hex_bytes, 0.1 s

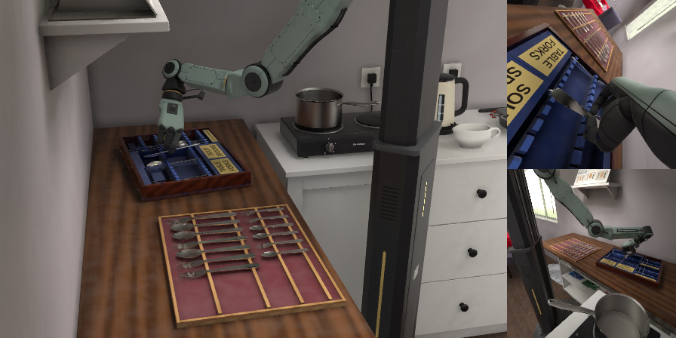R -272 739 1894, -24 97 0, 14 4 -99, 0, tips 22 44 129, 25 67 130, 8 54 76, -13 51 68. Base. Camera 813, 0 39 92, 100 0 0

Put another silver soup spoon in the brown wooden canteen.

806806811800800800FFF800800800800800800800800800800800800800800800
